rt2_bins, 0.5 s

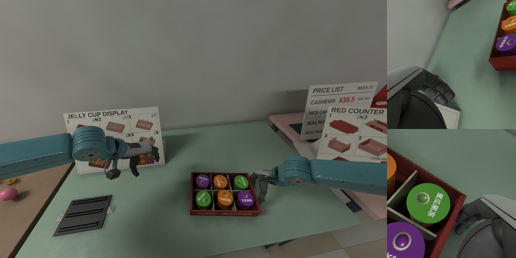R 370 -287 835, -32 23 -92, 92 -17 -36, 72, tips 14 3 124, 21 90 125, 4 90 125. L 459 145 954, -1 0 -100, -71 70 1, 72, tips 15 -3 124, 21 -91 126, 4 -90 125. Base. Camera 149 -8 1383, 77 -7 -64, -9 -100 0

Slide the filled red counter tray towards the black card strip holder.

0 136 183 128 128 128 133 64 129 128 128 128 128 128 128 128 128 128 128 128 128 128 128 63 128 128 128 128 128 128 128 128 128 128 128 128
